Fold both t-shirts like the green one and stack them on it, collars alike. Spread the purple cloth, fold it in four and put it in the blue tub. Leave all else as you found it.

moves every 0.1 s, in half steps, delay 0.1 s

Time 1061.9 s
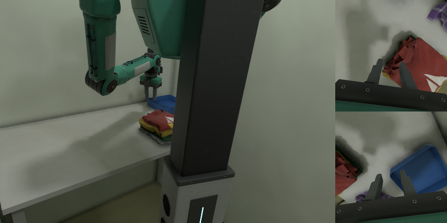C523 R490604596504600501482500598038e559539536 L487612555504600508590500456037e444563466

B521488444
B523487439
B521488443
B517490453
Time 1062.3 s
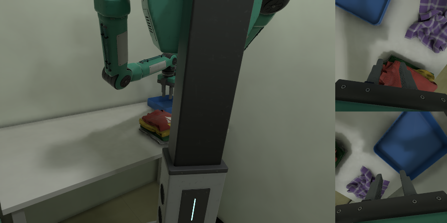C523 R526605612503600499501501600038e583539539 L515612572505600506580500440037e456563493

B511493469
B505497487
hold
hold
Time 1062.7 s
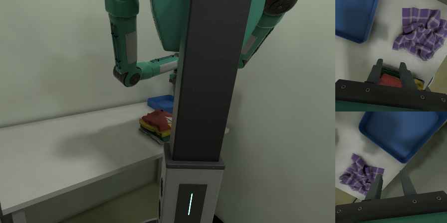C523 R538605614503600500507500600038e591539538 L524612574505600506576500435037e461563499

hold
hold
hold
hold
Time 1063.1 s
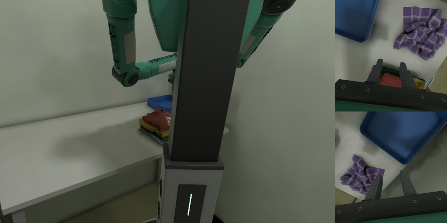C523 R537605614503600500507500600038e590539538 L524612574506600506576500436037e461563499

hold
hold
hold
L502502498500494500500
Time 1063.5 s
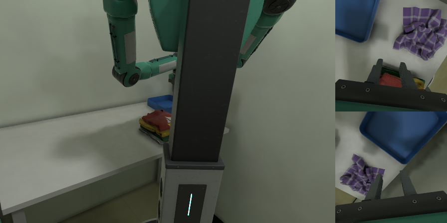C523 R537604614503600500506500600038e590539538 L524612574506600506576500436037e461563499

L504504498500488500500
L505508495502484500500
L505512495502480500500
L505518495502476498500
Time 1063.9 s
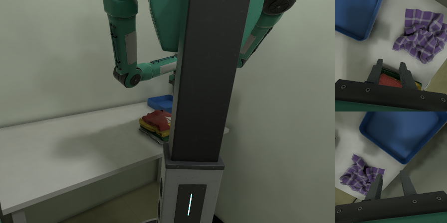C523 R537604614503600500506500600038e590539538 L525614574505600507582500443037e462564498

L505522495504472498500
L505526495502472500500
L505528495502472500500
L505528495502472500500
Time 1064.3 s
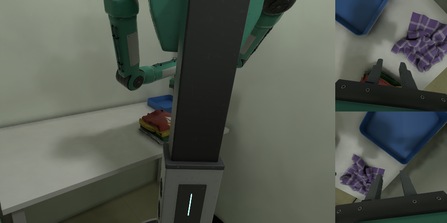C523 R537604614503600500506500600038e590539538 L526620573504599510593500464037e467566494

L505532493502472500500
L505532495504474500500
L503534496504474500500
L503538496502472500500
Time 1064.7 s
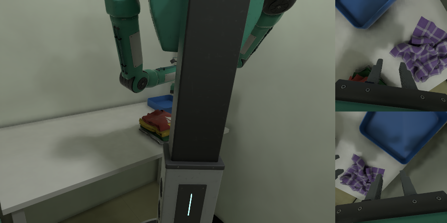C523 R537604614503600500506500600038e590539538 L527626573502599512598500481037e470567491

L503542496502472500500
L504544498502474500500
L504542498502478500500
L501534496502482498500e511496507
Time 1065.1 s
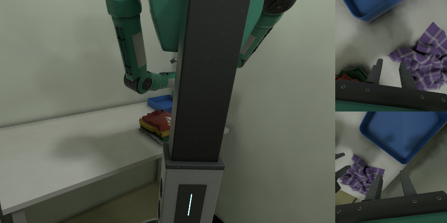C523 R537604614503600500506500600038e590539538 L528636572500599513600500501037e475567489

L500524496502486500500e501496510
L498512498e499496510
L500502498500498500500
hold
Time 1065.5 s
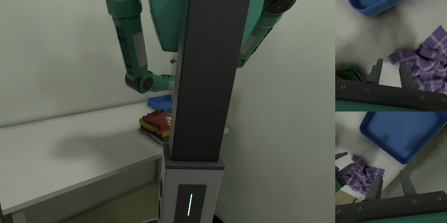C523 R537604614503600500506500600038e590539538 L528641572498599514600500509037e476566490

hold
L500504498
L502512498
L504514498
L504514498e498494514
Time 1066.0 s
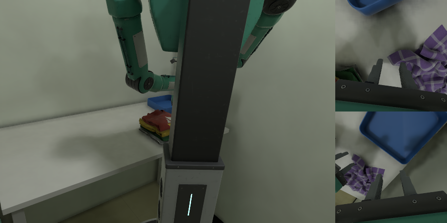C523 R537604614503600500506500600038e590539538 L529643572498599514600500509037e477566491

L504514498502500498500e492492519
L502514498e494492517
hold
hold
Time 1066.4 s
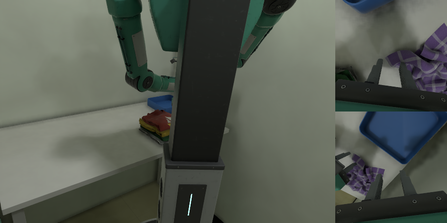C523 R537604614503600500506500600038e590539538 L530646572499599514600500509037e476565493

hold
hold
L498500498
L498502498
L500504498
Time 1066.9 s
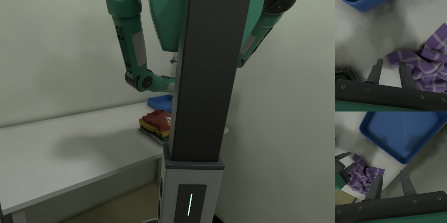C523 R537604614503600500506500600038e590539538 L530646572499599514600499509037e476565493

L500504498
L500504500
L500502500
L500502498
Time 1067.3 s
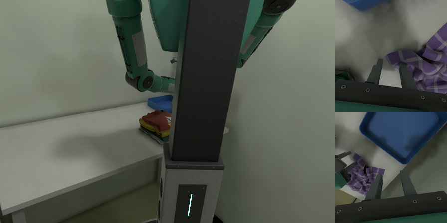C523 R537604614503600500506500600038e590539538 L530648572499599514600499509037e477565493

L498504498
L498504498
L500504500
L500504500
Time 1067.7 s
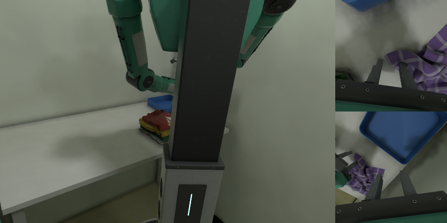C523 R537604614503600500506500600038e590539538 L529649572499599514600500509037e477565494

L500504498
L500504498500500500496
L502504498
L504502500500500500493
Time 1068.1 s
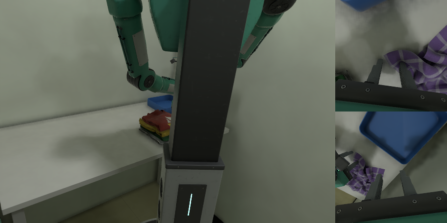C523 R537604614503600500506500600038e590539538 L530650572499599514600500509034e478564494

L504500500e504492514
L504502498500500500495
L502504498
L502504500500500500496e504492514
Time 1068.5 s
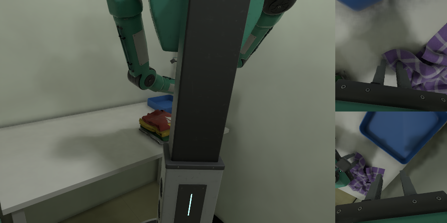C523 R537604614503600500506500600038e590539538 L531651573499599514600500509022e478563495

L504504500
L502504498500500500495
L504504498
L504504498500500502494
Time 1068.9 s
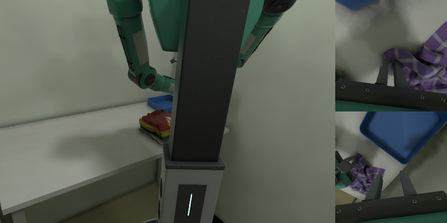C523 R537604614503600500506500600038e590539538 L532651573500599514600499509012e479563497

L508504497500500502494e506490515
L506504497500500500495
L502504498
hold
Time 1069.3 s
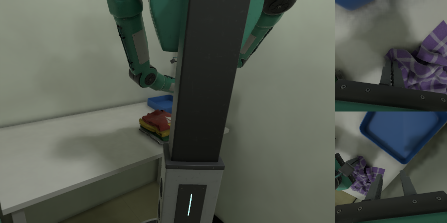C523 R537604614503600500506500600038e590539538 L533651573499599514600500509002e479562498

hold
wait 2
R503506494 L496492497500502500500
R507516489500502498500 L489478495502504500500
R510526483500504496500 L484462498502508502500
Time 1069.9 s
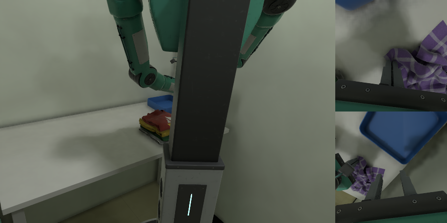C523 R537606613503600499507500600038e590540538 L533650573499599514600500508002e477563497

R512530480501504496500 L481452496502510502500
R515536476501504496500 L477450497504512500500
R517540474 L477452497504512500500
R519542473500502498500 L476458499502512500500
